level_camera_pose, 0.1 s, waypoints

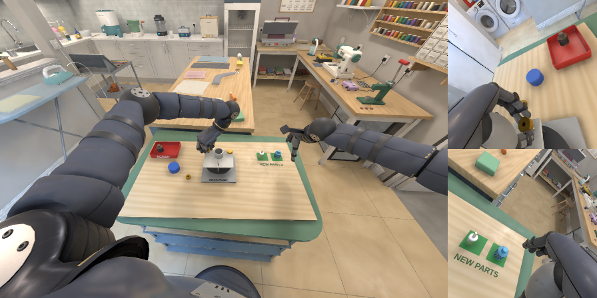R 300 480 467, 0 100 0, 14 0 99, 96, tips 15 -12 123, 21 106 124, 4 106 125, -13 107 122, -28 104 102. L -78 504 491, 0 100 0, 94 0 33, 16, tips 15 -31 124, 24 -62 125, 6 -62 125, -10 -43 56, -22 -42 51. Base. Head 22 46. Camera 647, 0 72 70, 100 0 0
R575620367500600500514500599096t500500500i500500500m500500500r500500500l500500500 L481626373500600500594500533016t500500500i500500500m500500500r500500500l500500500 B500500500 E500500

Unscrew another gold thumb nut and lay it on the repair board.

L480622373500600500595500532000t502484495i498507498m500507498r500500499l501501501 E502499
